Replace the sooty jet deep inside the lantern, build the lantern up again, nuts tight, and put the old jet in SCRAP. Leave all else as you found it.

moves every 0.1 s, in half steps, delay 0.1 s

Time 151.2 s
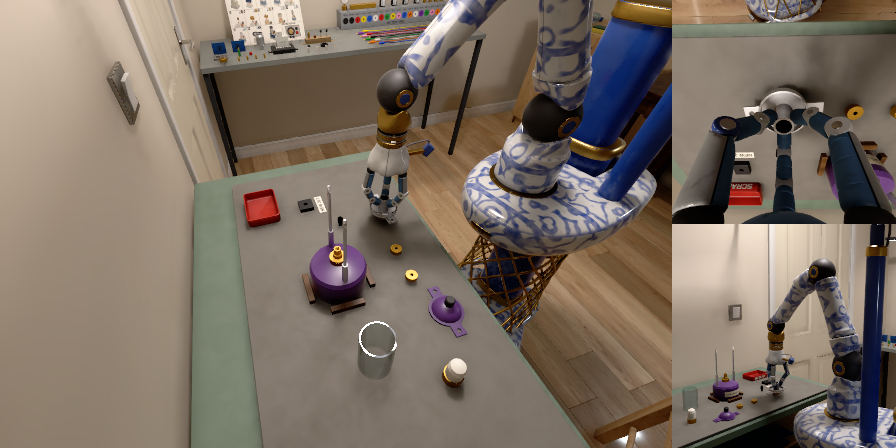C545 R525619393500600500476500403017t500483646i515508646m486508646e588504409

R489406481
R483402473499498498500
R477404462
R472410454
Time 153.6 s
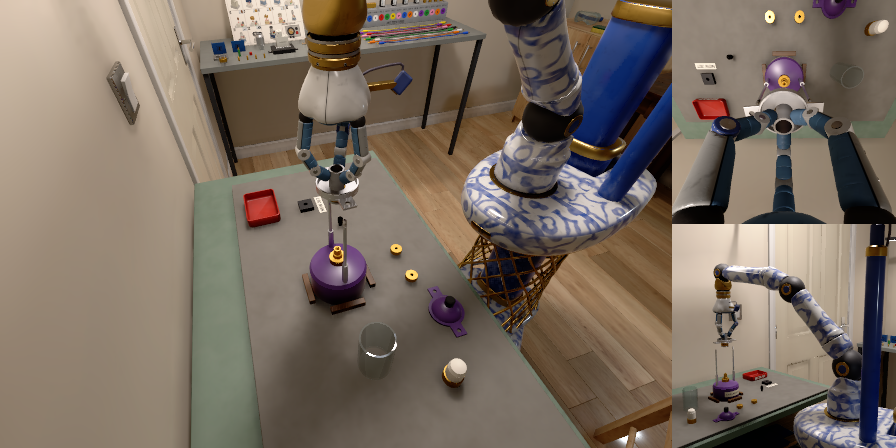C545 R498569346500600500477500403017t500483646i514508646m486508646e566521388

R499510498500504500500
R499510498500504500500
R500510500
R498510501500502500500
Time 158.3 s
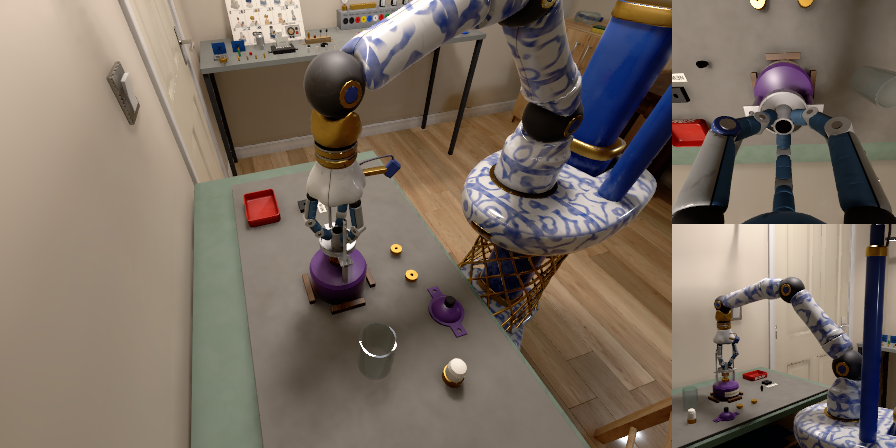C545 R498601345500600500474500403017t500483646i515508646m486508646e565521389

R500506500
R500506500
R500506500
R500506500
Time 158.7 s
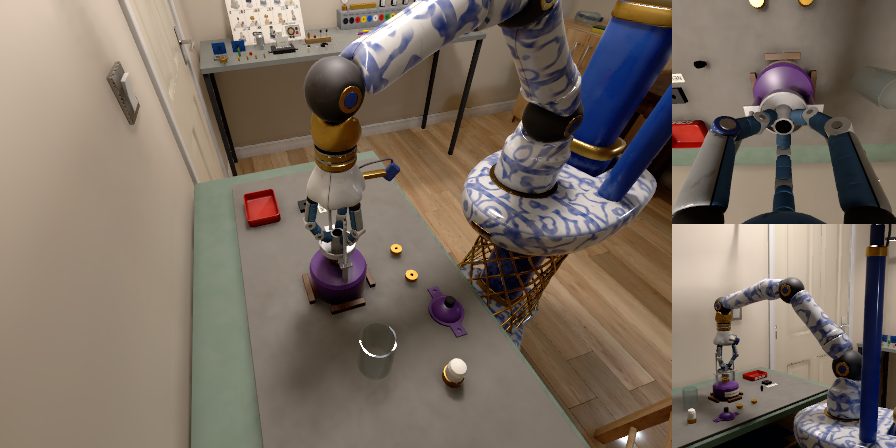C545 R498603345500600500474500403017t500483646i515508646m486508646e565522388

R501506502
R501506502
R500504500
hold
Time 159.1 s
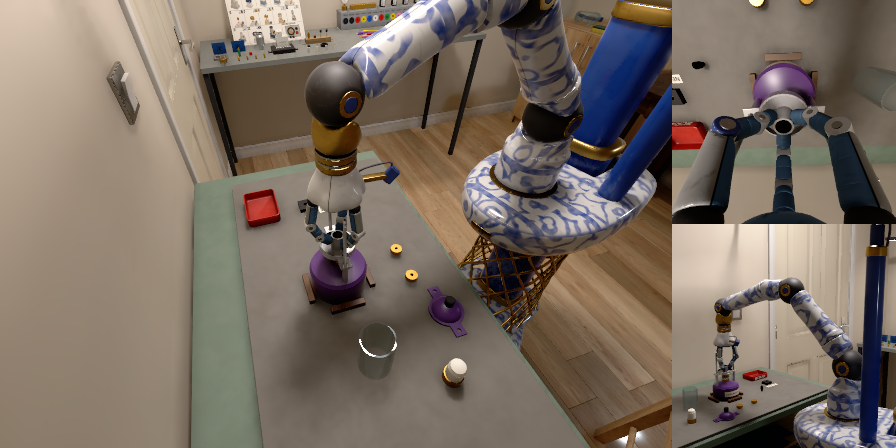C545 R498604346500600500474500403017t500483646i515508646m486508646e565522388

hold
hold
R500500500
R500502500
hold
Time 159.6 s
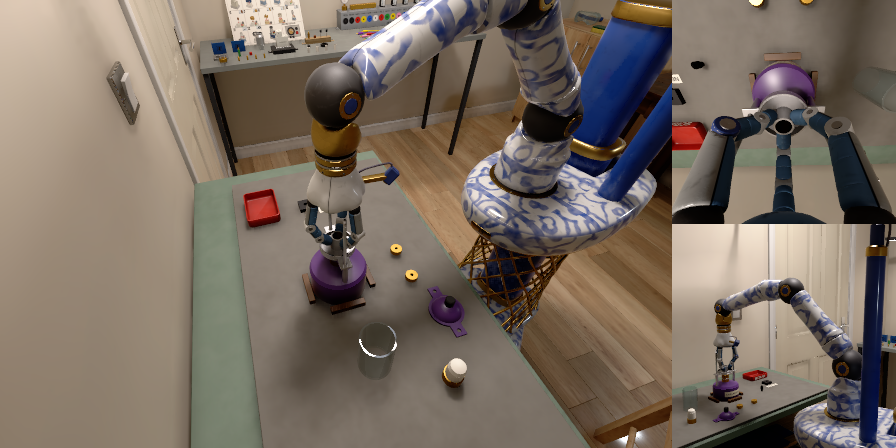C545 R498604345500600500474500403017t500483646i515508646m486508646e565522388

R500502500
R500498500
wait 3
R500500500
hold
Rt500510496i488493494m511492494
Rt500501500i499499500m501499500
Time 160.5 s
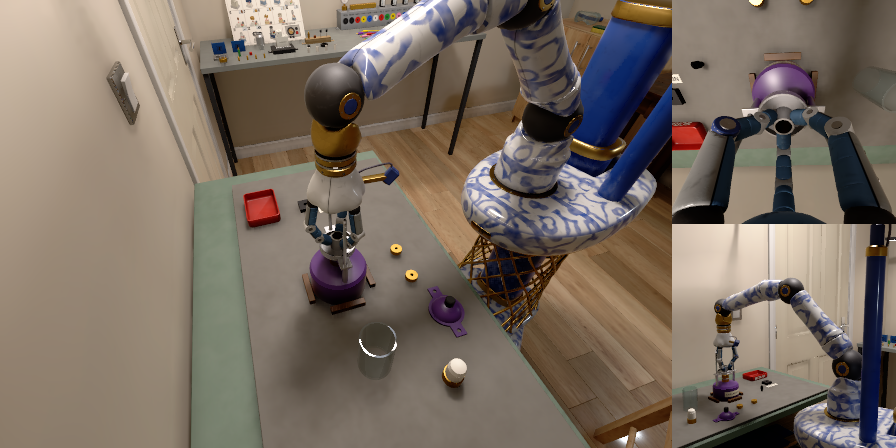C545 R498604345500600500474500403017t500483646i515508646m486508646e565522388

Rt500499500i501500500m499500500
Rt500499500i501501500m499501500
Rt500498499i501501499m499501499
Rt500498499i502501499m498501499
Rt500495500i505503500m495503500
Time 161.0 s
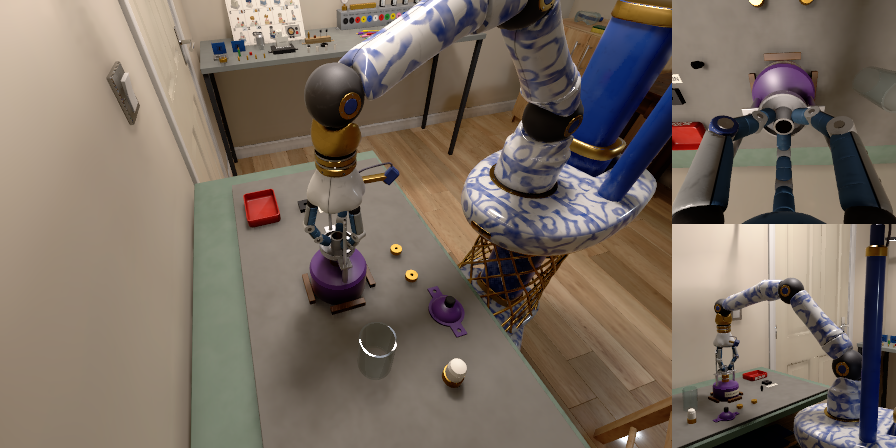C545 R498604345500600500474500403023t500480646i517510646m483509646e565522388

Rt500497500i504502500
Rt500498500
Rm499501500
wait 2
R501482502t500494500i505503500m495503500
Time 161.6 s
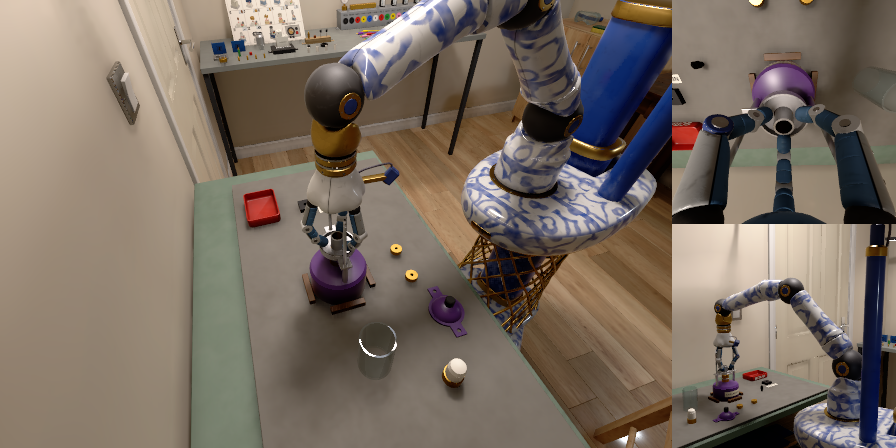C545 R498604345500600500474500403031t500476646i521512646m479512646e565522388

R503464501t500493500i506504500m494503500
R507442501m495503500
R514428501
R531428503
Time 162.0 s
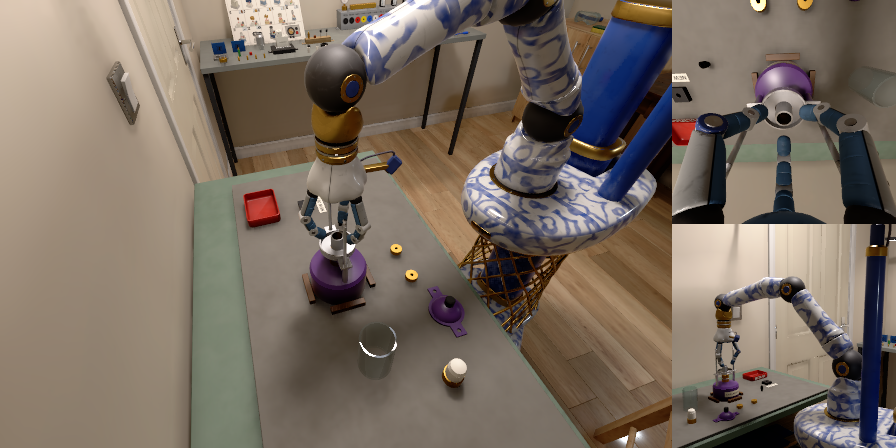C545 R499595346500600500474500403044t500470646i526515646m474515647e568519390

R551438502
R567458493
R576478481500498500500
R583500464
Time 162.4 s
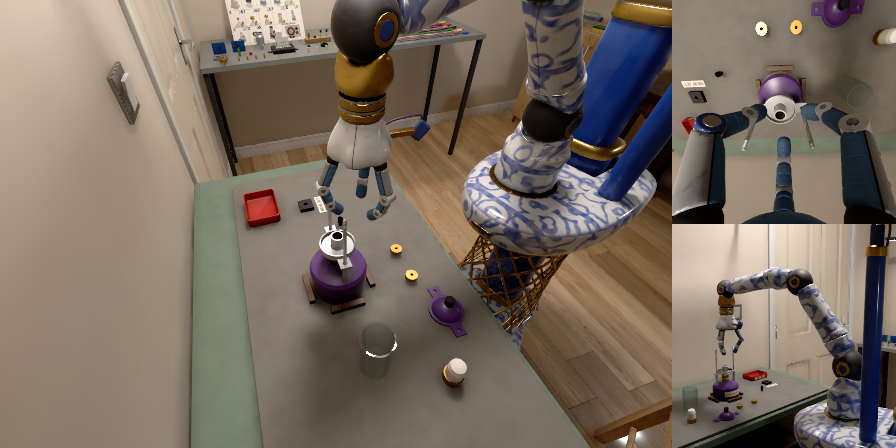C545 R511584345500600500474500403045t500469646i527515646m473515647e578511393

R586518448
R577534437
R571544429499498498500
R561552423
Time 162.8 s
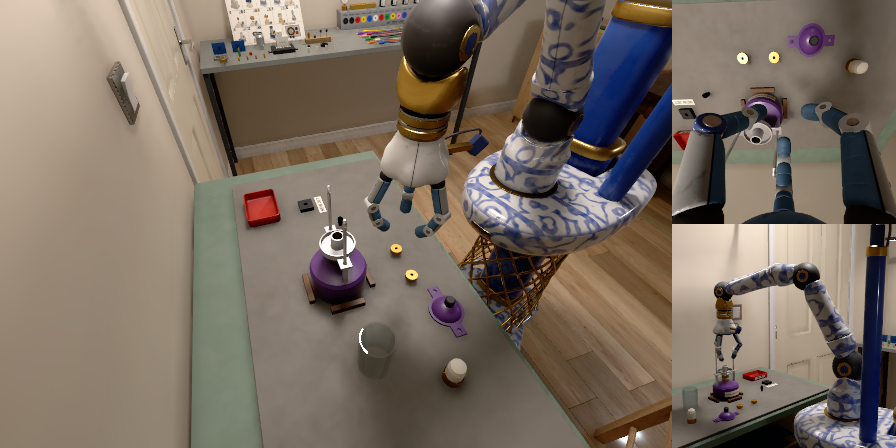C545 R528589334500600500475500403045t500469646i527515646m473515647e585509390

R550556420
R543558417500498500500
R539560417
R532562416
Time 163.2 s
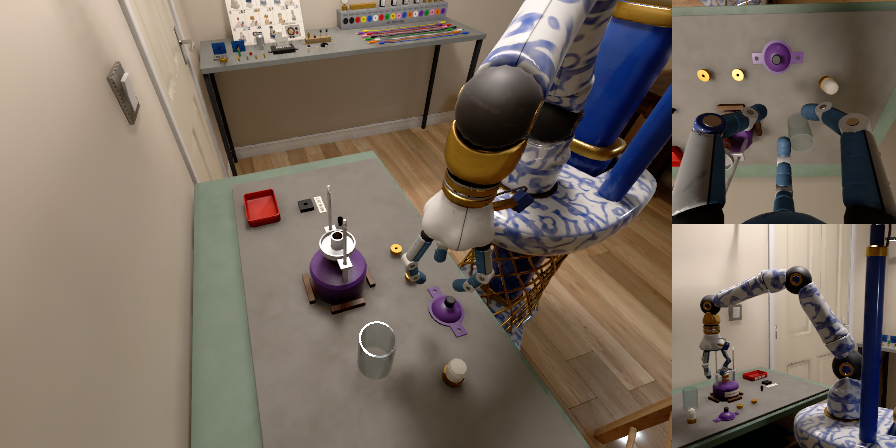C545 R539601317500600501477501403045t500469646i527515646m473515647e583515379

R525562420
R515556432497498499500
R511546449
R506534469
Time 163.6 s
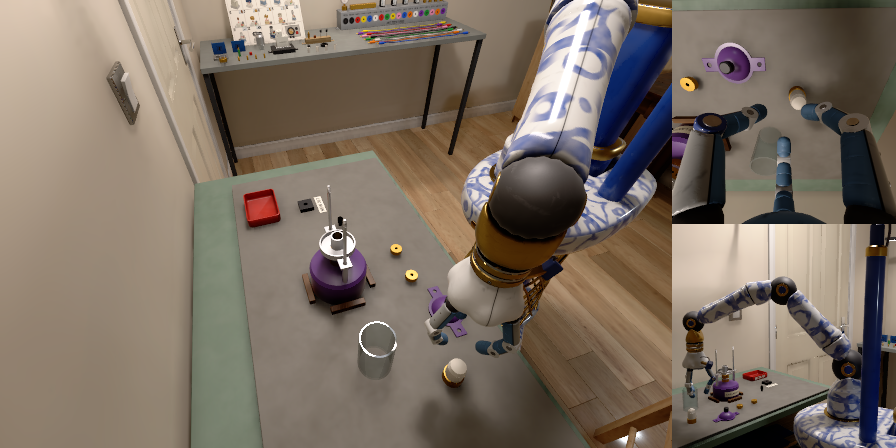C545 R544614301500600501477501403045t500469646i527515646m473515647e580524368

R501524486
R500512496
hold
hold
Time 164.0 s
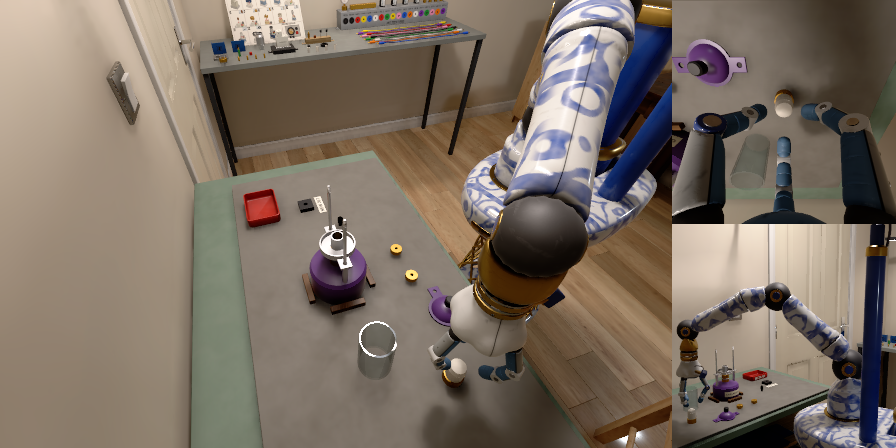C545 R545618298500600500477500403045t500469646i527515646m473515647e579526366

hold
hold
R500514500
R500528500
R498540501
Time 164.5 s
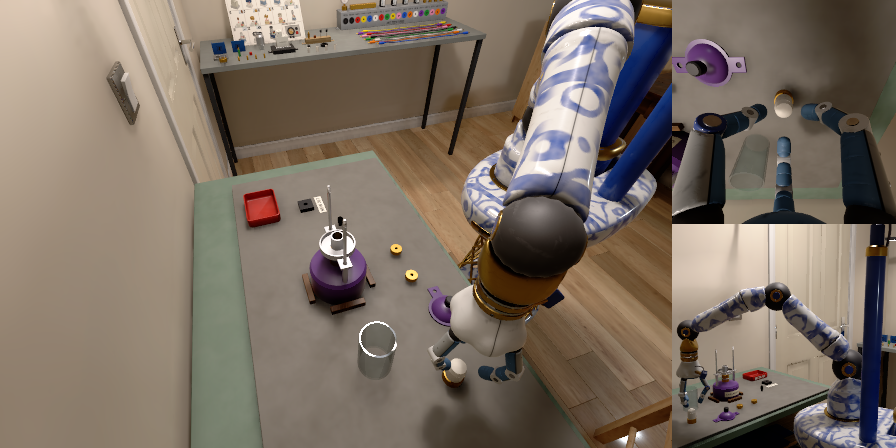C545 R545620298500600500477500403045t500469646i527515646m473515647e579526365

R498546501
R500550500
R500550500
R500538500
